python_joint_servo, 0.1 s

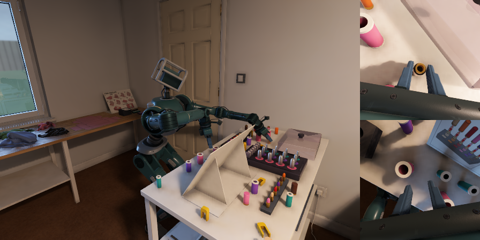R joints 114 48 -104 129 -85 76 55, 376 -141 96, 19 8 -98, 41 -91 0, 33. L joints 75 20 -70 58 34 -77 -115, 714 222 34, 57 30 -77, 46 -89 -1, 27. Torso joints 249. Base. Camera 649 -1223 603, -38 88 -30, 92 39 -3
right.servo_j([1.991, 0.836, -1.819, 2.249, -1.487, 1.333, 0.968])
right.gripper.move(0.033)
left.servo_j([1.315, 0.343, -1.224, 1.011, 0.600, -1.343, -2.003])
left.gripper.move(0.027)
torso.move(0.249)
base.move(0.000, 0.000, 0.000)

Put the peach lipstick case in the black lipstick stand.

left.gripper.move(0.011)
